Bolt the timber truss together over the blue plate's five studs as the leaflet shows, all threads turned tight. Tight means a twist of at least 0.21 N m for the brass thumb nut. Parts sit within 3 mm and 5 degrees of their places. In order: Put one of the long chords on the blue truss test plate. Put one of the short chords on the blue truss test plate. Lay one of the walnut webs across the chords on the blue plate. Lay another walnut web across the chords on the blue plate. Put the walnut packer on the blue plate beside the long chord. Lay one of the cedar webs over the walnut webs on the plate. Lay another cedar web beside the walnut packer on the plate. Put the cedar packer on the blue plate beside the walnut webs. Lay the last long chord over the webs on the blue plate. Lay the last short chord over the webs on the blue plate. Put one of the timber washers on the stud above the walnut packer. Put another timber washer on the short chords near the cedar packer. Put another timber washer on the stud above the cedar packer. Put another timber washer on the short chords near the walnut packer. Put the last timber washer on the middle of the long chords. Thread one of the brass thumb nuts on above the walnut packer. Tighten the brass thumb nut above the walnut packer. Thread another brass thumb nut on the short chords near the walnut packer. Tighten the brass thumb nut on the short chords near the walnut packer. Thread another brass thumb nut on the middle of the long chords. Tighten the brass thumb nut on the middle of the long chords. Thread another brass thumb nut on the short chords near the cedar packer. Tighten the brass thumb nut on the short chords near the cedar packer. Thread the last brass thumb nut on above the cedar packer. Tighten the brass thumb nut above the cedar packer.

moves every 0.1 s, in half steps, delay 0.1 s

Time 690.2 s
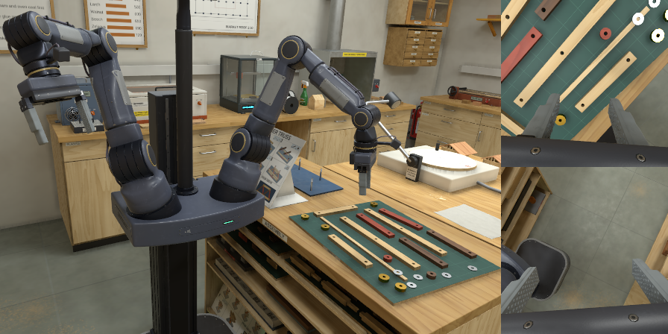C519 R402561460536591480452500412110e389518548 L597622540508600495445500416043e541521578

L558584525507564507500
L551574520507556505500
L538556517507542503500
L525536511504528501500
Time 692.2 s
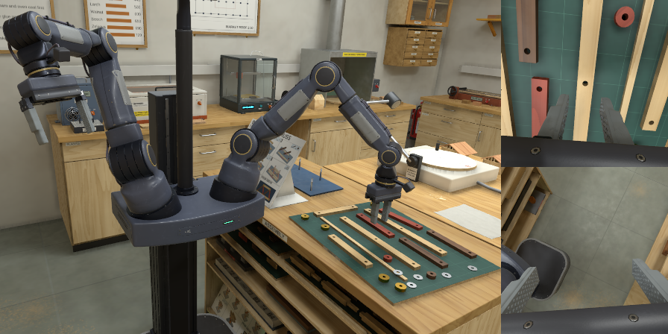C519 R402561460536591480452500412110e389518548 L611651546500600500410500456036e562536569

L498568498
L498556500
L498540500
L498528500
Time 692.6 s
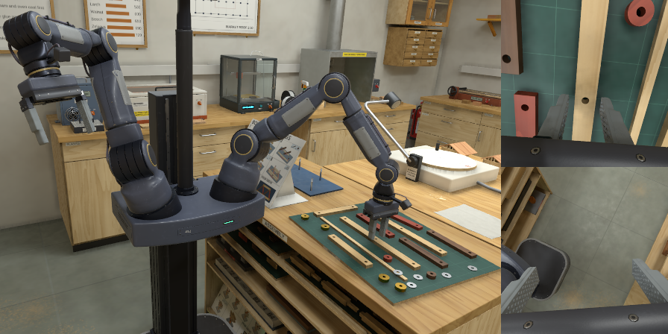C519 R402561460536591480452500412110e389518548 L611664546500600500410500456036e567543566

L498514502
hold
hold
hold
hold
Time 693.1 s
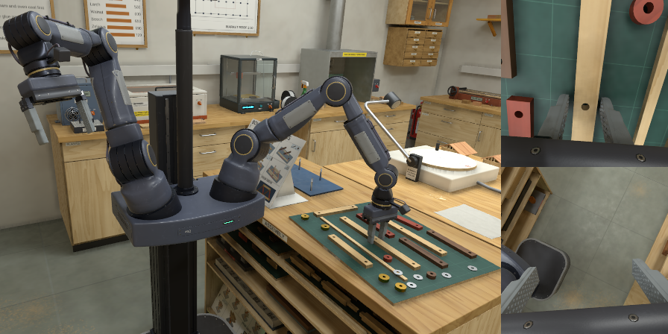C519 R402561460536591480452500412110e389518548 L611666546500600500410500456036e568544565

L500498500500500500477
hold
L498498500
hold
hold
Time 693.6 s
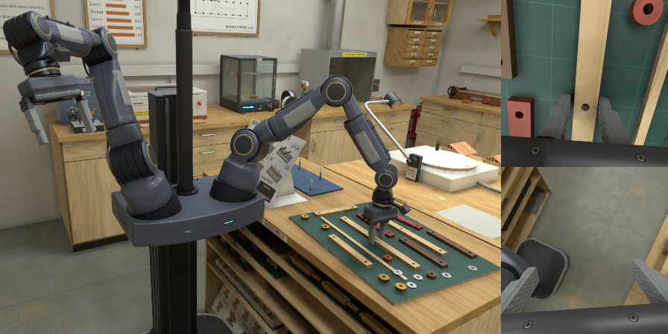C519 R402561460536591480452500412110e389518548 L611666546500600500410500456025e568544565

hold
L498494502
L498474500
L497450507
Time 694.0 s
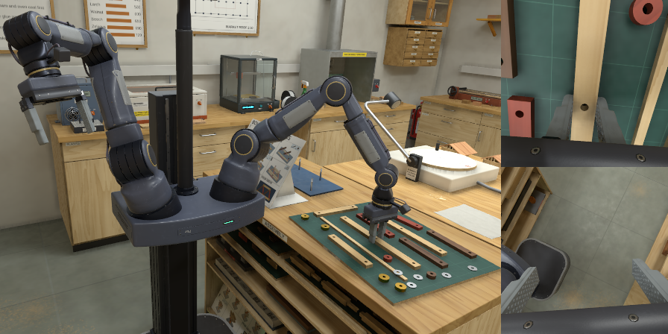C519 R403561460536591480452500412110e389518548 L611663546500600500410500456025e567543566

L493434534
L487430566
L483444597500498500500
L480464614
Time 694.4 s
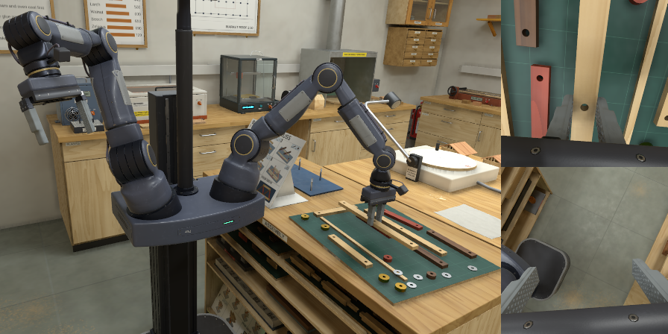C519 R402561460536591480452500412110e389518548 L609650558500600500410500455025e559533575

L478472623500498500500
L478472625
L478470625
L478472623502498500500
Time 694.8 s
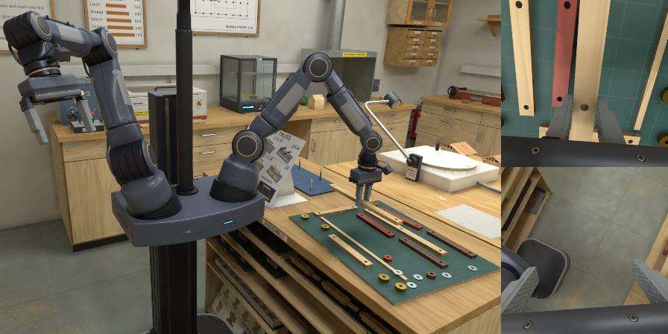C519 R402561460536591480452500412110e389518548 L605644585500600500411500455025e552527587

L478472623
L480472622500498500500
L477470621500498500500
L473470622
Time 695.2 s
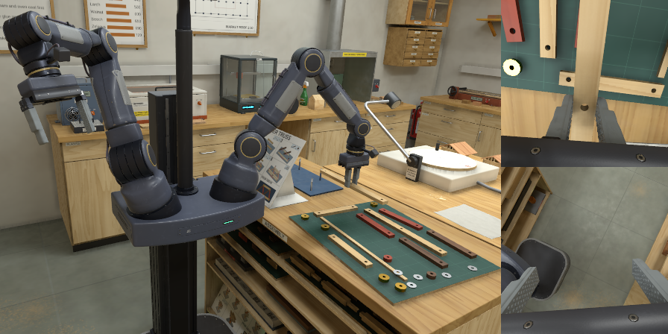C519 R402561460536591480452500412110e389518548 L600638612501600500412500453025e546525594

L467470619500498500500
L460472616
L454472615502498500500
L449470614
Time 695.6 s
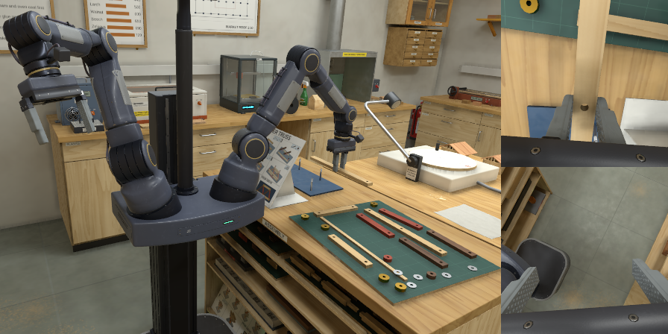C519 R402561460536591480452500412110e389518548 L591632637501600500412500452025e544525598

L447470611502498500500
L444470607500496502500
L442470608
L443470611500498500500
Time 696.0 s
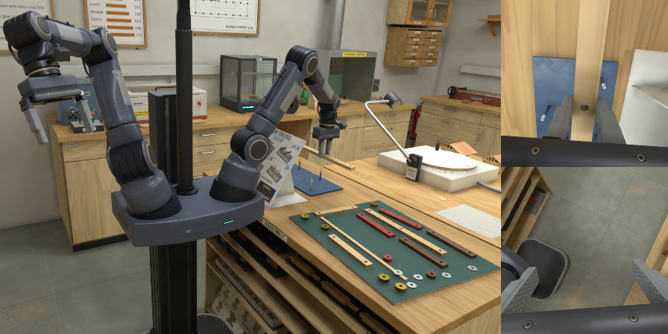C519 R402561460536591480452500412110e389518548 L579626661500600500413500450025e544527604

L443470611
L442472608502498500500
L445480603
L450490596500498500500
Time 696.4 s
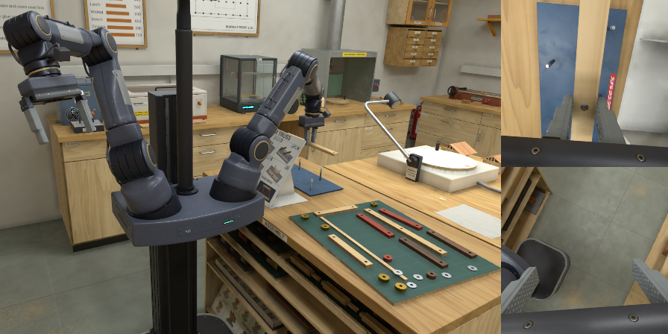C519 R402561460536591480452500412110e389518548 L567620685500600500414500449025e546533615

L466508564
L480522533
L492518512
L498506502
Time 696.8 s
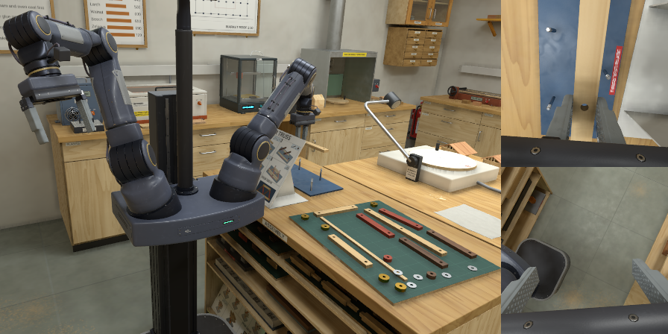C519 R402561460536591480452500412110e389518548 L562623694500600500414500449025e547538622

hold
hold
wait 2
L501498496
L501498494
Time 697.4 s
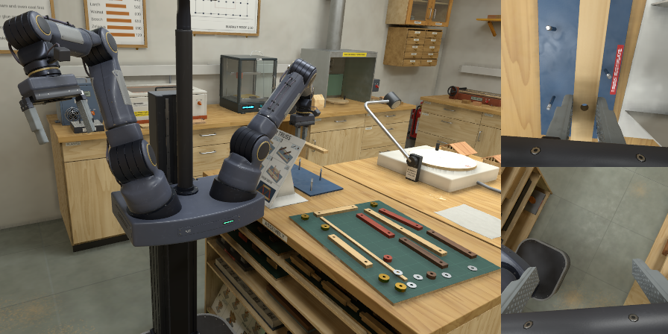C519 R402561460536591480452500412110e389518548 L562624694500600500414500449025e547538622

hold
hold
hold
L488520490
L474542483
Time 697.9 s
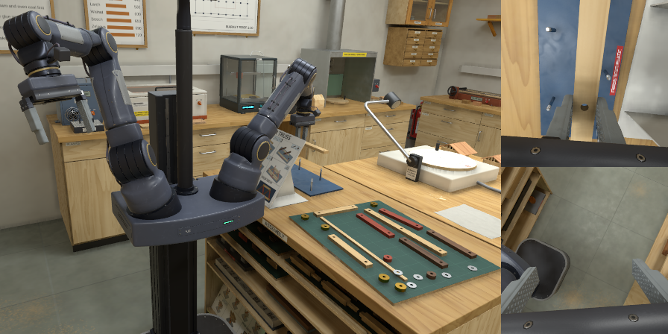C519 R402561460536591480452500412110e389518548 L562624694500600500414500449025e547538622

L463564477
L456574476
L463564479
L472544483
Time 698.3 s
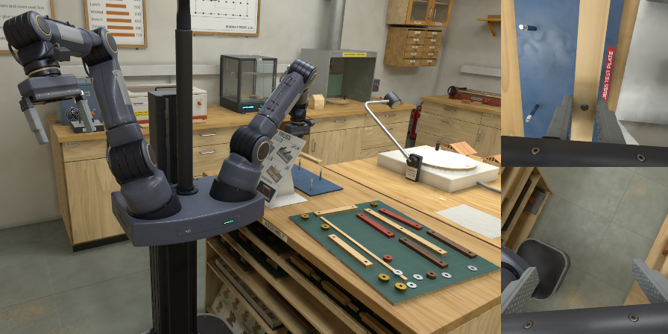C519 R402561460536591480452500412110e389518548 L554638689500600500414500449025e547539623

L486520491
hold
hold
hold
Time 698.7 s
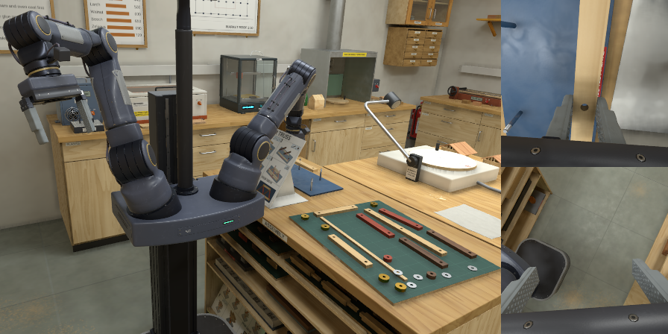C519 R402561460536591480452500412110e389518548 L552643688500600500414500449025e547539623

L500508500502496500500
L500520500
L500526500
L500526498500502500500
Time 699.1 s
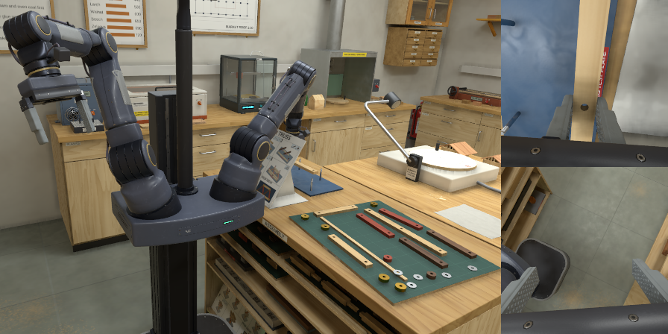C519 R402561460536591480452500412110e389518548 L552646688500600501415500447025e548541625

L500522498
L500520498
L498518500
L498514500
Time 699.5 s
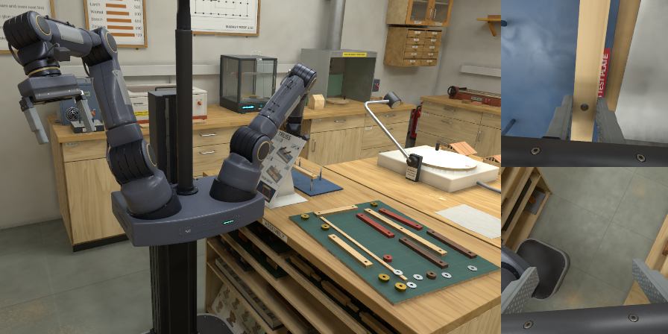C519 R402561460536591480452500412110e389518548 L552651688500600500414500448025e548543627

L500512502497500505500
L502512502496500509500
L502510502497500507500
L502508502
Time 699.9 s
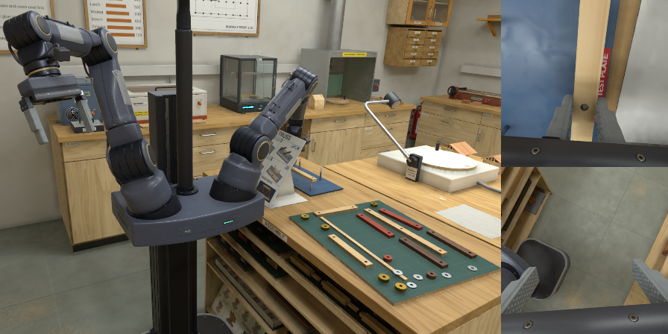C519 R402561460536591480452500412110e389518548 L552654688496600498414495449025e550547628

L504506499
L505502497
L504506497
L502510500
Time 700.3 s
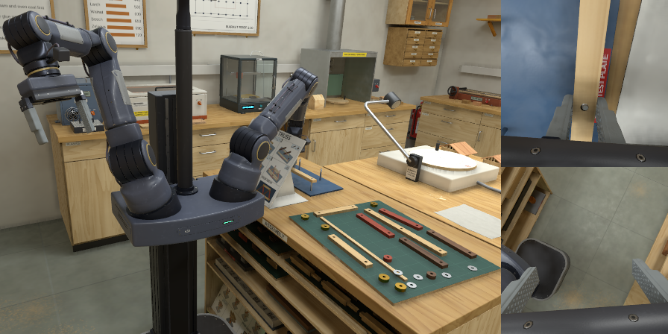C519 R402561460536591480452500412110e389518548 L552655688496600498414495449025e551547628

hold
hold
hold
L500514500503498495500
L500530500506498491500
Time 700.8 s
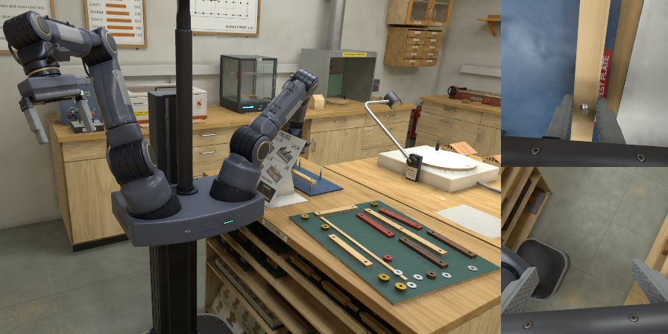C519 R402561460536591480452500412110e389518548 L552657688496600498414496449025e550548629

L500538500
L500536498
L500526498
L500512500502500500500
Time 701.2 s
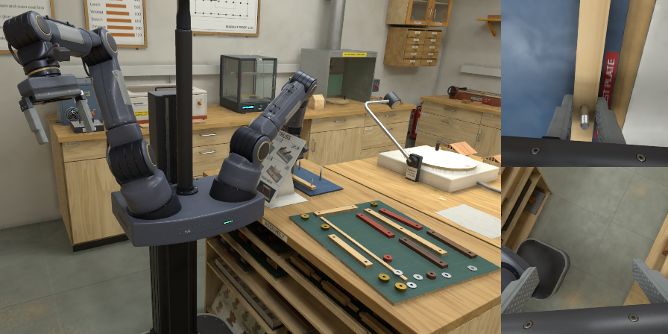C519 R402561460536591480452500412110e389518548 L552665688500600500414500449025e550551632

L500504500
hold
hold
L500500498500500500511
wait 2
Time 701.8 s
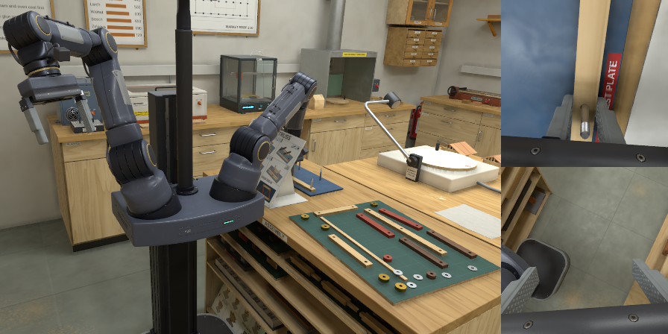C519 R402561460536591480452500412110e389518548 L552665688500600500414500449025e550551632

hold
L498496498
L498476498
L500452498
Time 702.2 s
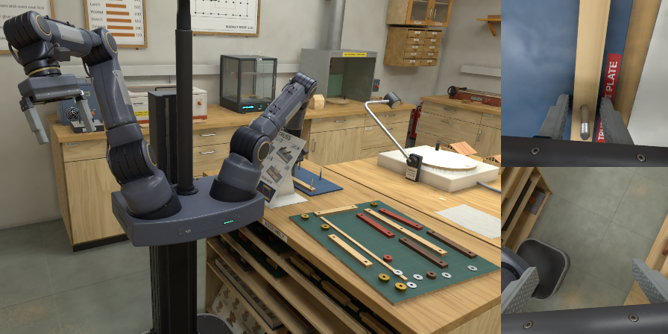C519 R402561460536591480452500412110e389518548 L552665688500600500414500449036e550550632

L501422496500498500500
L508406488500494500500
L531420459500478500500
L557450429500460500500
